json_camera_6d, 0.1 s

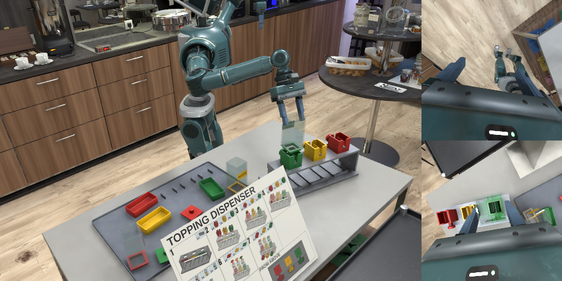R 282 -72 1149, 23 97 8, -91 24 -32, 56. L 282 -647 1876, 6 86 50, -17 50 -85, 110. Base. Camera 831, -6 -86 -50
{"right": {"position": [0.282, -0.072, 1.149], "rotation": [0.334, -0.001, -0.942, -0.914, 0.242, -0.325], "gripper": 0.056}, "left": {"position": [0.282, -0.647, 1.876], "rotation": [0.983, 0.037, -0.180, -0.174, 0.504, -0.846], "gripper": 0.110}, "base": [0.000, 0.000, 0.000]}

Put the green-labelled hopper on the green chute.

{"right": {"position": [0.283, -0.067, 1.151], "rotation": [0.330, -0.004, -0.944, -0.914, 0.249, -0.321], "gripper": 0.051}, "left": {"position": [0.281, -0.647, 1.875], "rotation": [0.983, 0.037, -0.180, -0.174, 0.504, -0.846], "gripper": 0.110}, "base": [0.000, 0.000, 0.000]}
